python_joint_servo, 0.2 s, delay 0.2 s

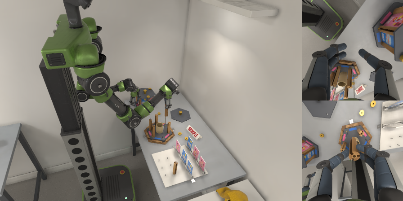R joints -23 22 94 36 -96 125, 546 44 1124, 0 0 -100, -3 -100 0, 14, tips 0 -15 144, 12 16 146, -12 17 146. L joints 0 -27 127 -27 -70 -137, 346 268 1013, 0 1 -100, 76 65 0, 29, tips 0 24 145, 12 -23 147, -12 -23 147. Torso joints 822. Base. Camera 151 -1021 2020, 20 77 -60, 97 -24 1
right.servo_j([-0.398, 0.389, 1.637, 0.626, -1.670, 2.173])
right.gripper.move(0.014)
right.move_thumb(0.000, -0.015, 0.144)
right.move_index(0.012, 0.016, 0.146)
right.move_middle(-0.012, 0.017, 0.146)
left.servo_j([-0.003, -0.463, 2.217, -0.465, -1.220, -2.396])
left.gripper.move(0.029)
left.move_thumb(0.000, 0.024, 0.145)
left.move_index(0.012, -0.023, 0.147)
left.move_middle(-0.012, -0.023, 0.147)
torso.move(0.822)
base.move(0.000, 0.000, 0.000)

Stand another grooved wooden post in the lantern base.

right.servo_j([-0.443, 0.441, 1.530, 0.624, -1.613, 2.150])
right.gripper.move(0.000)
right.move_thumb(0.000, 0.004, 0.135)
right.move_index(0.012, 0.000, 0.140)
right.move_middle(-0.012, 0.001, 0.140)
left.servo_j([-0.002, -0.465, 2.218, -0.464, -1.219, -2.396])
left.move_thumb(0.000, 0.023, 0.145)
